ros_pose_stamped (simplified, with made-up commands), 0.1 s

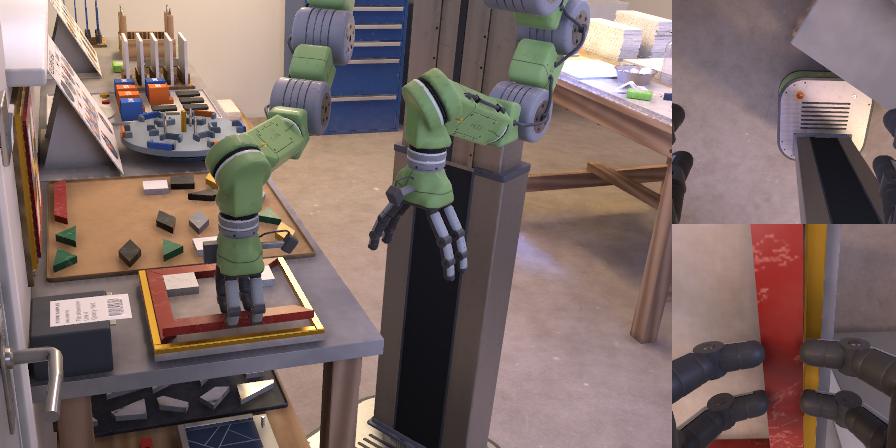R 565 42 45, 0 0 -100, 52 85 0, 20, tips 18 -18 130, 18 17 130, -18 17 131, -18 -18 131. L 330 206 137, 0 0 -100, 0 -100 0, 126, tips 18 74 147, 18 -74 147, -18 -74 147, -18 74 147. Base. Camera 1304 841 682, -71 -59 -40, -65 76 5
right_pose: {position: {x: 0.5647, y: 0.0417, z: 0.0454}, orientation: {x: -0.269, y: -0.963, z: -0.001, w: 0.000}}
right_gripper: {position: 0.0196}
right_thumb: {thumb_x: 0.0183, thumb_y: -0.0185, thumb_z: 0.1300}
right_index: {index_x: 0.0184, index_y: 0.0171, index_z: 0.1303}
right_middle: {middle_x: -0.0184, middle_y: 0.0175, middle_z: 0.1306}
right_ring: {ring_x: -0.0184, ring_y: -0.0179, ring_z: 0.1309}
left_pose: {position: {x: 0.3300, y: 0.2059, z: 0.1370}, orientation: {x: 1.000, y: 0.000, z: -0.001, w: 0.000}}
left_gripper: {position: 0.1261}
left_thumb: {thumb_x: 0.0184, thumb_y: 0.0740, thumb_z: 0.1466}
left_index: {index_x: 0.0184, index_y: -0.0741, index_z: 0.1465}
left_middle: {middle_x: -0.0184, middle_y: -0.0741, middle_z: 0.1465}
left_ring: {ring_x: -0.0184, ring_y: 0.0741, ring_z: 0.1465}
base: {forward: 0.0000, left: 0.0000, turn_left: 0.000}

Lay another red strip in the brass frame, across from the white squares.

right_pose: {position: {x: 0.5652, y: 0.0410, z: 0.0456}, orientation: {x: -0.274, y: -0.962, z: 0.002, w: 0.004}}
right_gripper: {position: 0.0050}
right_thumb: {thumb_x: 0.0183, thumb_y: -0.0130, thumb_z: 0.1273}
right_index: {index_x: 0.0184, index_y: 0.0067, index_z: 0.1247}
right_middle: {middle_x: -0.0184, middle_y: 0.0060, middle_z: 0.1246}
right_ring: {ring_x: -0.0184, ring_y: -0.0053, ring_z: 0.1239}
base: {forward: 0.0001, left: 0.0000, turn_left: 0.000}
